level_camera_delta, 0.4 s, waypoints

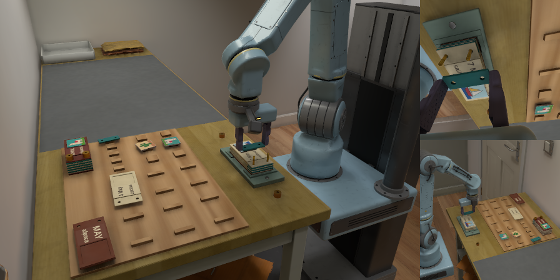R 70 383 731, -1 100 0, -92 -1 -39, 58. Camera 1247, 0 45 89, 100 1 0

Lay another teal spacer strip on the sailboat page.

R518500493500500500496
